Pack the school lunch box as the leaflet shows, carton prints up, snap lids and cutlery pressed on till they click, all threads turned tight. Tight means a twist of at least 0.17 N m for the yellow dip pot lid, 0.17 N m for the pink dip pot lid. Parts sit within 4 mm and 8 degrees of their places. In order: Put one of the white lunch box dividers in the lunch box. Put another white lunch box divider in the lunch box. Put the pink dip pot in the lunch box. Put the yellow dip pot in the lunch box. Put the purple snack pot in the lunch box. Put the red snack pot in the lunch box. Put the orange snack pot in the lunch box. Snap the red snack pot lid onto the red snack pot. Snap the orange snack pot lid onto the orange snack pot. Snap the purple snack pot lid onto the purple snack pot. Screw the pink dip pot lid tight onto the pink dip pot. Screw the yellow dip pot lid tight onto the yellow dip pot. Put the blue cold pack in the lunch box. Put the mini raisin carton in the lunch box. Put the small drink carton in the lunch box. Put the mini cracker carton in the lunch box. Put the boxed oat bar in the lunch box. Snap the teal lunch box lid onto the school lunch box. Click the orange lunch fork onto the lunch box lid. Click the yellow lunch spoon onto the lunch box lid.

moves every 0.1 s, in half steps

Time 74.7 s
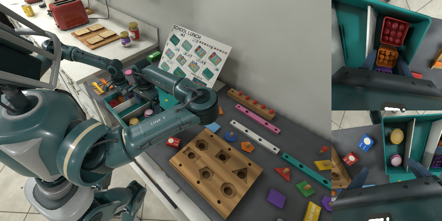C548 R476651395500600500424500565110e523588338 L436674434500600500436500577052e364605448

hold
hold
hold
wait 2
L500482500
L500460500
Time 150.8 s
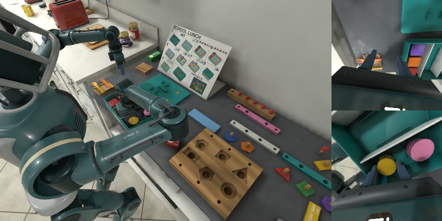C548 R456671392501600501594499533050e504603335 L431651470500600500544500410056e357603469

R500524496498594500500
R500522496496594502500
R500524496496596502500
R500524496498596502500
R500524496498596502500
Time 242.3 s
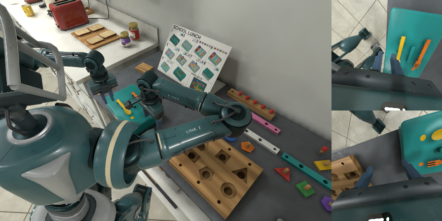C548 R482651375500600500438500578080e546601336 L428643401500600501585499552023e355595412

L452440447498518500500
L468460464498512502500
L483480481498506502500
hold
L498500498
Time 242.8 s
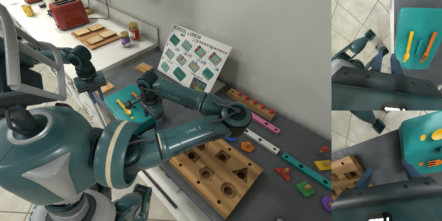C548 R483651375500600500438500578080e546601336 L422636395500600500589500546023e349590410

L500500500500500500500
hold
hold
hold
hold
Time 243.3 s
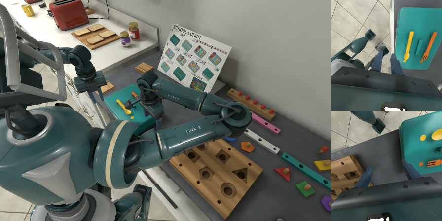C548 R483651375500600500438500578080e546601336 L422636395500600500589500546023e349590410

hold
hold
hold
hold
hold
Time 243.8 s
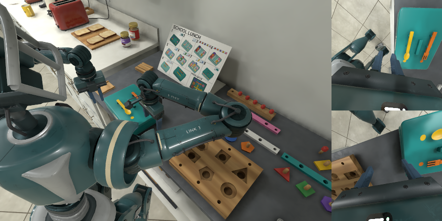C548 R483651375500600500438500578080e546601336 L422636395500600500589500546023e349590410

done
